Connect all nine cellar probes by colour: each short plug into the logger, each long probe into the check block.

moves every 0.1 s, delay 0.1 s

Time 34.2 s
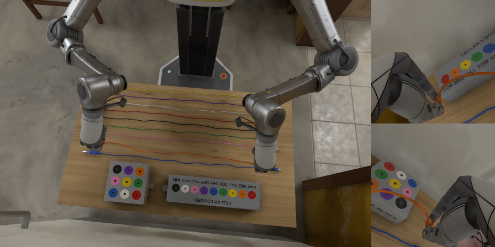C572 R427720305491600498480497402003t516537635i517564636m507548570r489546562e390699403 L563728286509600497501503600000t517462635i517438636m507452570r489454562e628691369

R522485484496501482500 L494488480499499518500t501491498
R523487484496501482500 L495490480499499518500
R524489484496502482500 L495491479500498518500t501489497i502511497
R524493483497502482500t501510498r500500501 L495494478500498518500t501488496i502513496m500500499r500500499
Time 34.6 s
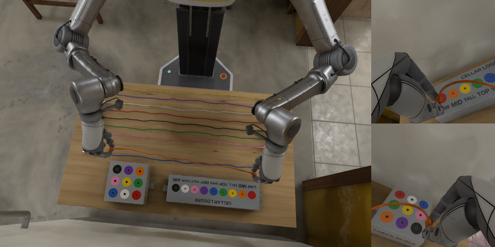C572 R437714298517598493477497403003t516537635i517564636m507548570r489546562e395701399 L560723277484599497498503600000t516462635i517438636m507452570r489454562e628691369

R524496482497502482500t501510497i502490497 L496496477499498518500t501486495i502514495
R525499482496502482500t501510497 L496501477499498518500t502485495i503516494m500499498r500499499e493505497
R524503483496502482500t501512497i502488497r500500499 L497506479499498518500t502484495i503517494r500499499
R521511486496501484500t501513496i502487496m500500499 L498513483500498517500t502483494i503516494
